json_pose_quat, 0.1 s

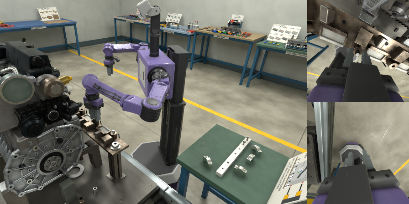R 319 -411 175, 0 0 -100, -50 -86 0, 30. L 449 292 199, 0 0 -100, 73 -69 0, 27. Base. Camera 397 1255 823, -24 -84 -49, -97 25 3
{"right": {"position": [0.319, -0.411, 0.175], "rotation": [0.002, -0.965, 0.261, 0.002], "gripper": 0.030}, "left": {"position": [0.449, 0.292, 0.199], "rotation": [0.000, 0.918, 0.397, -0.001], "gripper": 0.027}, "base": [0.000, 0.000, 0.000]}

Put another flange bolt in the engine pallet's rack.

{"left": {"position": [0.449, 0.292, 0.200], "rotation": [0.001, 0.918, 0.397, 0.000]}}
